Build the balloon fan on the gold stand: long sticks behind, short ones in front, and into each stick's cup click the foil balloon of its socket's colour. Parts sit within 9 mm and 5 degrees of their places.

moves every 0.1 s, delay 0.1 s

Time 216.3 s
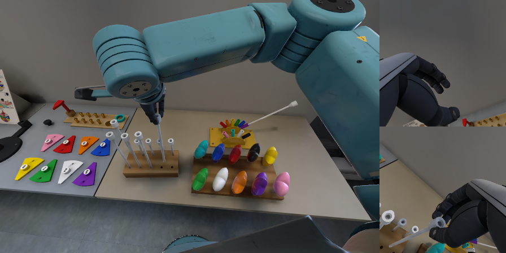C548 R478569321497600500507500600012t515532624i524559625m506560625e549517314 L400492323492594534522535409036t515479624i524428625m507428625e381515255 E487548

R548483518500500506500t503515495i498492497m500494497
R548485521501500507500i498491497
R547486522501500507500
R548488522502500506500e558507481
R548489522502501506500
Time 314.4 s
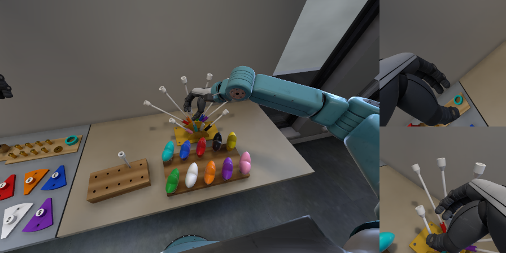C548 R498594349464593489456494589036t515522624i524573626m507572625e596559305 L387551315500600500523500403036t515478625i524428625m506427625e367539232 E487548

R452498478504494493500
R452498477503494492500
R451498477503494492500
R451499477504494493500
R452499477504494493500
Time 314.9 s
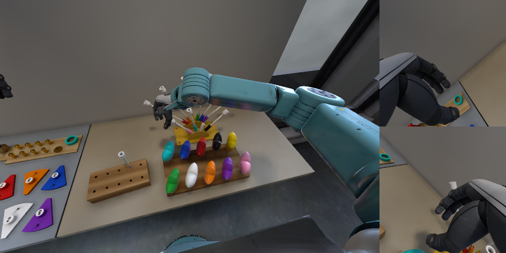C548 R472593337479597492445495583036t515522624i524573626m507572625e572558314 L387551315500600500523500403036t515478625i524428625m506427625e367539232 E487548

R452500476504494492500e445491503
R451501476504494492500e444488499
R452503477504494493500e445490494
R454506478503494493500e448495489
R460509480503495494500e454489488
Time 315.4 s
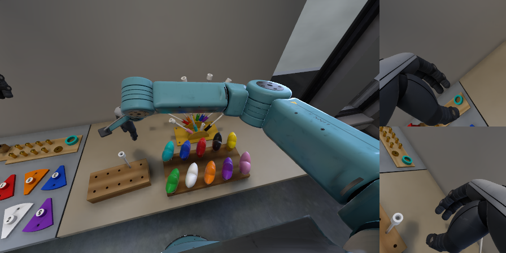C548 R447594325494600497435498576036t515522624i524573626m507572625e542554315 L387552315500600500523500403036t515478625i524428625m506427625e367539232 E487548

R470515485503496496500e467490490
R481519491502497498500e479499492
R492519496
R498515499
R500509500500500500500
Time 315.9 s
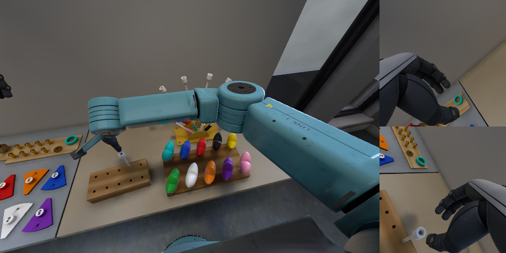C548 R435602319500600500431500573036t515522624i524573626m507572625e526552310 L387551315501600500523500403036t515478625i524428625m506427625e367539232 E487548

hold
hold
hold
R500508500
R500517500
R500524500
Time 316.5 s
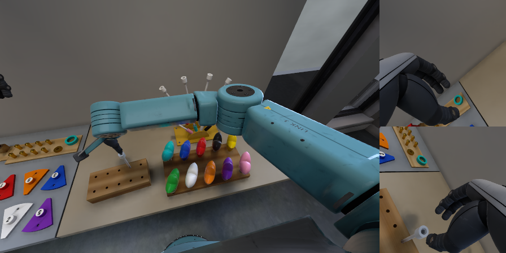C548 R435605319500600500431500573036t515522624i524573626m507572625e525554309 L387551315501600500523500403036t515478625i524428625m506427625e367539232 E487548

R500525500
R500522500
R500516500
R500509500
hold
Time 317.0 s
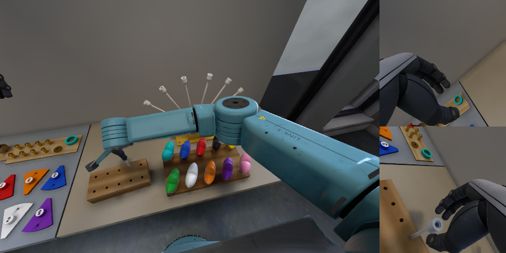C548 R435617319500600500431500573036t515522624i524573626m507572625e525560307 L387551315501600500523500403036t515478625i524428625m506427625e367539232 E487548

hold
Rt501503500i500496500m500498500
Rt501505500i500494500m500495500
Ri500494500
Rt500504500i499494500m500495500
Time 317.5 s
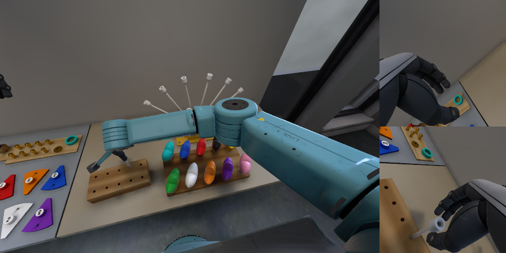C548 R435617319500600500431500573029t515525624i524569626m507569625e525561307 L387551315501600500523500403036t515478625i524428625m506427625e367539232 E487548

Rt500503500i499494500m500495500
Rt500503500i500494499m500495500
Rt500504500i500494499m500495500
Rt500504500i500494500m500495500
Rt500504500m500495500
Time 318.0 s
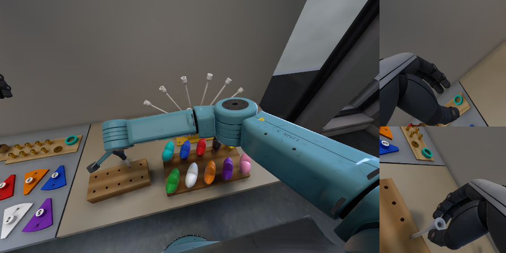C548 R435617319500600500431500573017t515529624i524560625m507562625e525561307 L387551315501600500523500403036t515478625i524428625m506427625e367539232 E487548

Rt500501500i500501500m499500500
Rt500507498i499499499m499498499
Rt501513496i499496498m499496498
R500498500t501515495i499493497m500493497
R500490500
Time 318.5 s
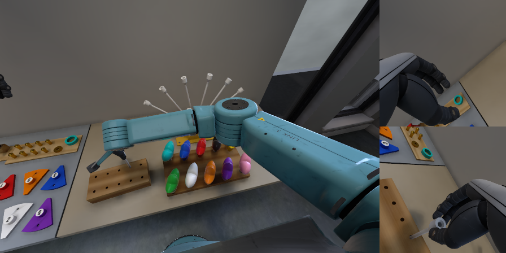C548 R435617319500600500431500573013t516532624i524559625m506561625e525561307 L387551315501600500523500403036t515478625i524428625m506427625e367539232 E487548

R500480500t501514496i499492497m500492496
R500472500m500492497
R502468501
R508467504499503500500i498493498
R516469509499505501500
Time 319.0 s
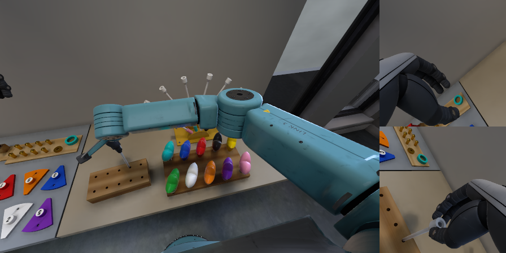C548 R436605319500600500432500573012t516532624i524558625m507560625e526556309 L387551315501600500523500403036t515478625i524428625m506427625e367539232 E487548

R528472516499508502500
R538475521498511503500
R543478523498512503500
R545481524498513503500e541492510
R545483524497513503500e541491508
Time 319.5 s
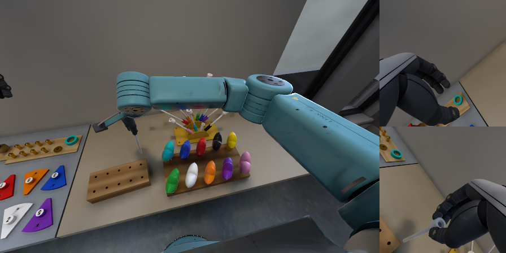C548 R454591329494600498446499584012t516532624i523558625m507560625e541551315 L387551315501600500523500403036t515478625i524428625m506427625e367539232 E487548

R545483524497513503500
R546484524498513503500
R546486524498513503500
R547490523498513503500
R548494523498513502500e539497495
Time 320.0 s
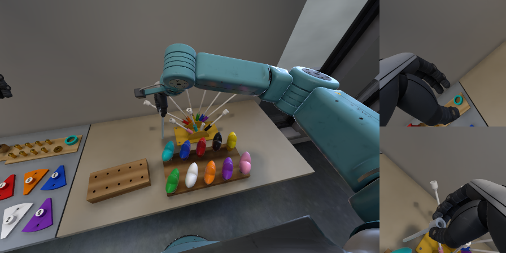C548 R478582342487599496468500595012t516532624i523558625m507560625e563548317 L387551315501600501523500403036t515478625i524428625m506427625e367539232 E487548

R549497524498513502500e538497493
R549499523497513502500e536498491
R549501523497513502500
R548501524498513502500
R547502525498513502500
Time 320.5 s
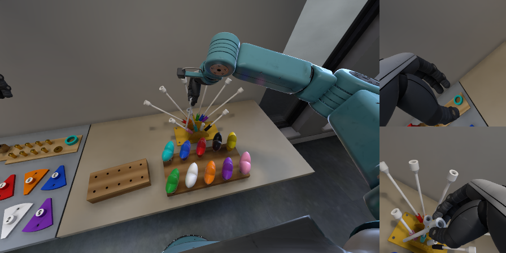C548 R504581355481598495492503600012t516532624i523558625m507560625e583548313 L387551315501600501523500403036t515478625i524428625m506427625e367539232 E487548

R546503526498513502500
R540506526499512502500
R531510524499510501500
R517513521499507501500e503501498
R505516517499504501500
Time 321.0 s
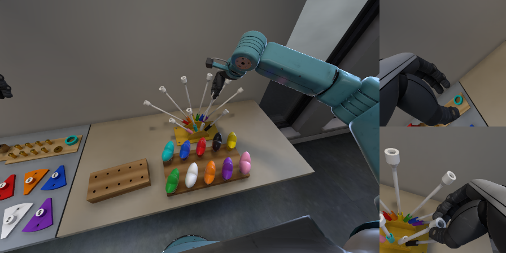C548 R525584368477597497513507599012t516532624i523558625m507560625e595549308 L387551315501600500523500403036t515478625i524428625m506427625e367539232 E487548

R498518510
R496516503
R497510500
Rt500513496
hold
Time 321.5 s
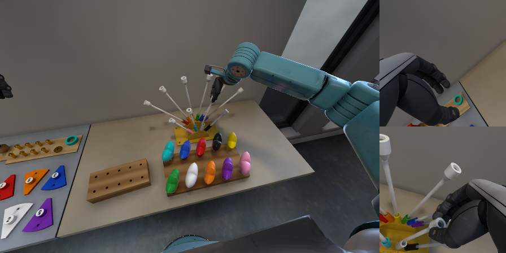C548 R524592372476597496515507599012t516532624i523558625m507560625e593552308 L387551315501600500523500403036t515478625i524428625m506427625e367539232 E487548

hold
R501501500
R503503500
R504504500
R503504500
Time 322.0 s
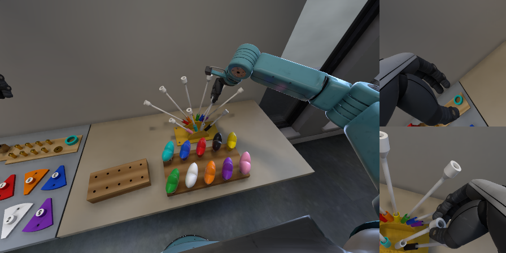C548 R525593372476597496515507599012t515532624i523558625m507560625e594552308 L387551315501600500523500403036t515478625i524428625m506427625e367539232 E487548

R501505500
R500505500
R499505500
R499506499
R499506499
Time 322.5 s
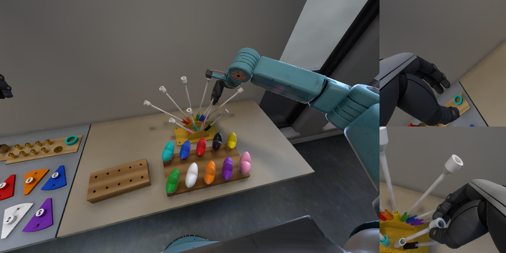C548 R525595372476597496515507599012t515532624i523558625m507560625e594553307 L387551315501600500523500403036t515478625i524428625m506427625e367539232 E487548

R498505500500500499500
R496505500500500498500
R496505500501500498500
R497504500501500498500
R496504499500500498500
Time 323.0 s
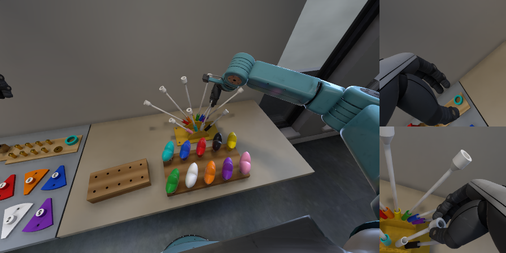C548 R524598371479598497515506599012t515532624i523558625m507560625e593554308 L387551315501600500523500403036t515478625i524428625m506427625e367539232 E487548

R496504499500500498500
R496505500
R497505500500500499500
R498505500
R498505499
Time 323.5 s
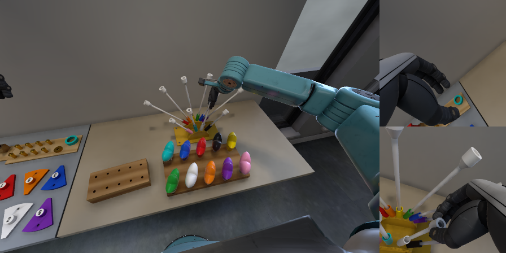C548 R522601371481598497515506599012t515532624i523558625m507560625e590555309 L387551315501600500523500403036t515478625i524428625m506427625e367539232 E487548

R498506499
R499506500
R499506500
R499505500
R499504500
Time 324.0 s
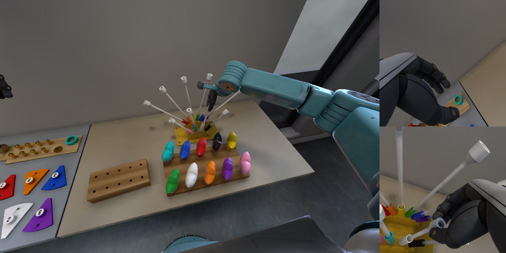C548 R521604371481598497515506599012t515532624i523558625m507560625e590557309 L387551315501600500523500403036t515478625i524428625m506427625e367539232 E487548

hold
R500500500
hold
hold
hold
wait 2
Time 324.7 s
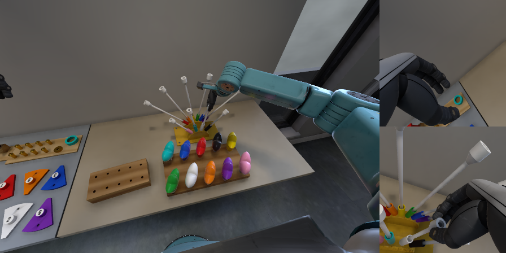C548 R521604371481598497515506599012t515532624i523558625m507560625e589557309 L387551315501600500523500403036t515478625i524428625m506427625e367539232 E487548

Rt501512497i499494498
R501501500t501505499i500497499m500497499
Rt500499500i500501500m500501500
hold
Rt500499500i500502500m500502500
Rt500498500i500502500m500502500
Rt500497500i500504500m500504500
Rt500491500i500511500m500510500
Rt500493500m500508500
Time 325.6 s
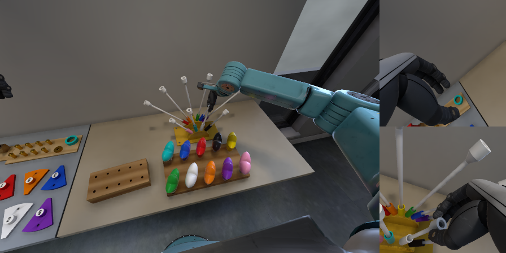C548 R522604371481598497515506599019t515529624i524561625m507564625e590557309 L387551315501600500523500403036t515478625i524428625m506427625e367539232 E487548

Rt500496500
hold
hold
hold
R501492500
R504482500
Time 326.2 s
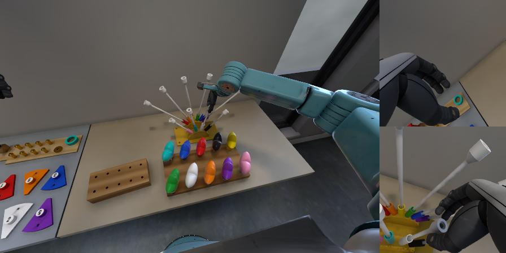C548 R522604371481598497515506599034t515523624i524571625m507571625e590557309 L387551315501600500523500403036t515478625i524428625m506427625e367539232 E487548

R506477496501499500500
R507477488501496500500t501499500i500501500m500501500
R505481482502492499500t501493500i500507500m500507500
R500488478502488499500t500492500i500508500m500508500
R495495475502485498500t500493500
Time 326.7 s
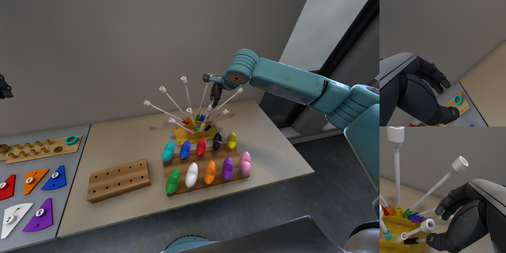C548 R524593367482598498509504599037t515521624i524573625m507573625e595553307 L387551315501600500523500403036t515478625i524428625m506427625e367539232 E487548

R491501473501483498500
R490505472501482498500
R489507472502481498500
R489507473502481498500e507499495
R489507473501481499500
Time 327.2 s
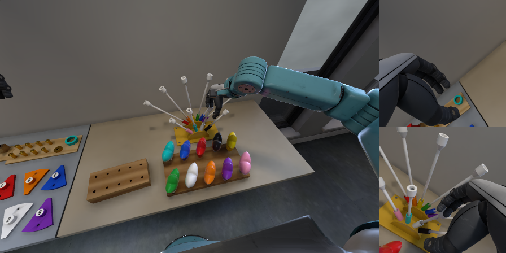C548 R520594352486599497478500598050t515515624i524579625m507580626e601553303 L387551315501600500523500403036t515478625i524428625m506427625e367539232 E487548

R489507473501482499500
R488509472501482498500
R488509473502481498500
R488508473502481498500
R489508473501482498500
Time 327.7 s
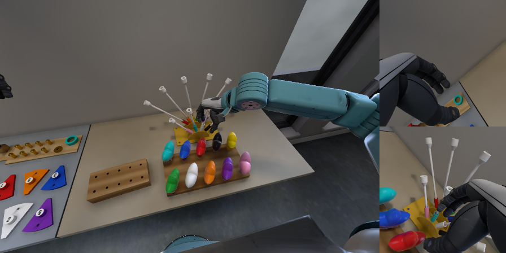C548 R514598337491600496446498584050t515515624i524579625m507580626e603554301 L387551315501600500523500403036t515478625i524428625m506427625e367539232 E487548

R489508473501482498500
R488508473501482499500
R488508473501481499500
R489509473502481498500
R488510472502482498500e494501504
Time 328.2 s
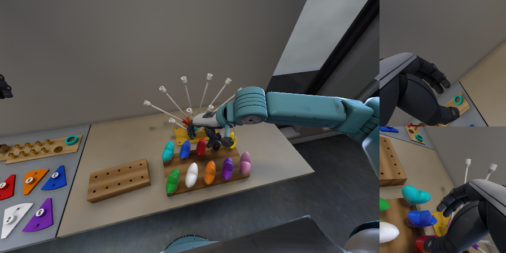C548 R508602323496600497420498561050t515515624i524579625m507580626e603556301 L387551315501600500523500403036t515478625i524428625m506427625e367539232 E487548

R488512473501482498500
R489513475501482498500
R491517478501485499500
R493522482501489499500
R496522489501493499500
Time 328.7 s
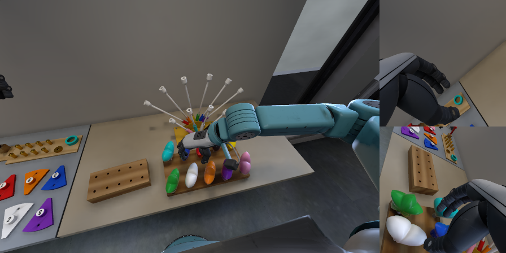C548 R503609309500600499405500532050t515515624i524579625m507580626e599559303 L387552315501600500523500403036t515478625i524428625m506427625e367539232 E487548

R499519496
R500513500
hold
hold
hold
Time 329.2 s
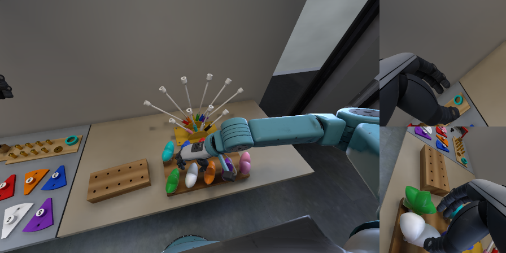C548 R502618306501600500403501526050t515515624i524579625m507580626e597563302 L387552315501600500523500403036t515478625i524428625m506427625e367539232 E487548

R500508499
R499517498499500501500
R499523498
R499524498
R500521499
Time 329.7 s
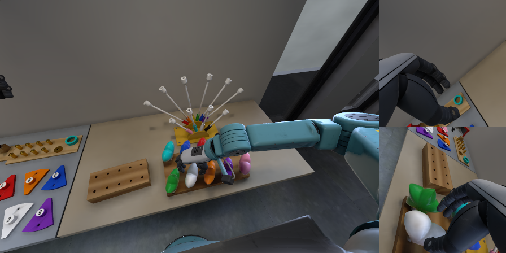C548 R501624306500600499403500526050t515515624i524579625m507580626e597567301 L387552315501600500523500403036t515478625i524428625m506427625e367539232 E487548

R500516500
R500509500
hold
hold
Rt500504500i500497500m500497500
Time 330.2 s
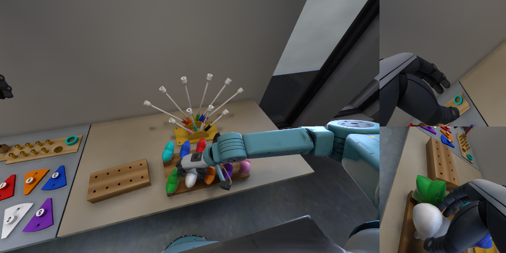C548 R501631305500600499403500526050t515515624i524579625m507580626e596570300 L387552315501600500523500403036t515478625i524428625m506427625e367539232 E487548

Rt500506500i500495500m500495500
Rm500495500
Rt500504500i500495500m500495500
Rt500504500i500496500m500495500
Ri500496500m500495500
Rt500504500i500496500m500494500
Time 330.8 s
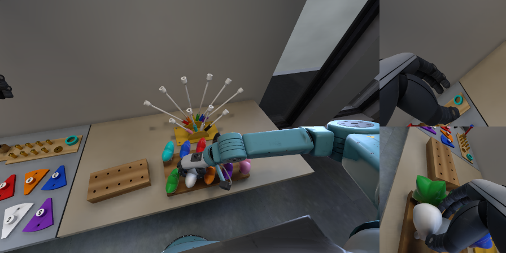C548 R501631305500600499403500526037t515521624i524573625m507573625e596570300 L387552315501600500523500403036t515478625i524428625m506427625e367539232 E487548

Rt500502500i500499500m500498499
Rt501508498i499497499m499497498
Rt501515497i499495499m499495498
R500499500t501516496i499494499m499493498
R500490500t501515497i499493499m500492498
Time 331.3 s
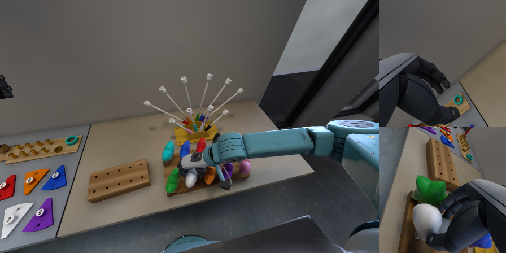C548 R501631305500600499403500526033t516522624i524571625m506570625e596570300 L387552315501600500523500403036t515478625i524428625m506427625e367539232 E487548

R500479501t501515497i499492499
R502471504500502500500
R504467509499504501500e506480505
R509465519498509502500
R514465530498513502500
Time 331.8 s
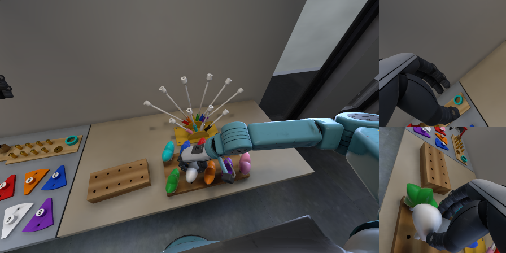C548 R502619307499600499404499529032t515523624i523571626m506570625e598564301 L387552315501600500523500403036t515478625i524428625m506427625e367539232 E487548

R517467536497516502500
R518469538497517503500
R518471539497518503500
R518472539497518503500
R518472540497518503500
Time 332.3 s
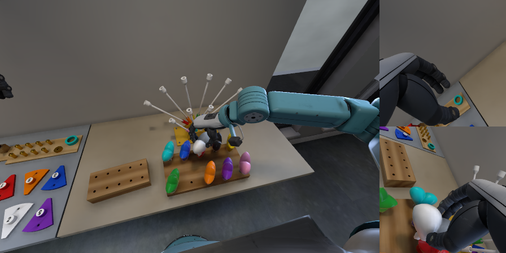C548 R510602326493600495417497555032t515523624i523571626m506570625e605554300 L387552315501600500523500403036t515478625i524428625m506427625e367539232 E487548

R518472539498518503500
R518472539498517503500
R518472539497517503500
R518472539497518502500t500515497i500492498e498487504
R518473539498518502500e495488506
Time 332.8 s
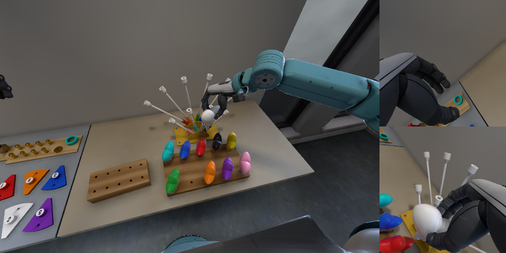C548 R520586347485599493439497579032t515523624i523571626m506570625e607548299 L387552315501600500523500403036t515478625i524428625m506427625e367539232 E487548

R517474538498518503500e493489507
R517476537497517503500
R514481533498515502500
R511489527498513502500
R506499519499510502500
